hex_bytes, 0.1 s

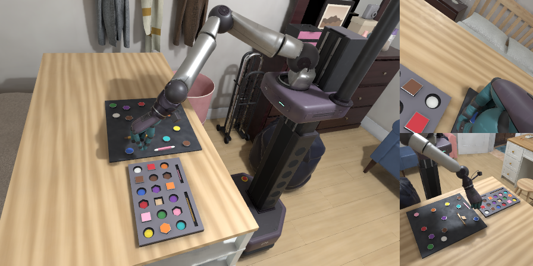R -120 627 633, 1 99 -10, -94 -3 -35, 0, tips 15 41 125, 17 52 126, 7 44 72, -10 41 64, -21 40 58. Base. Camera 1591, 9 64 76, 99 -14 0

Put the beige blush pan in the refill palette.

7CC8007E07FD798819FFF7F67D98087F9812805800800800800800800800800800800800800
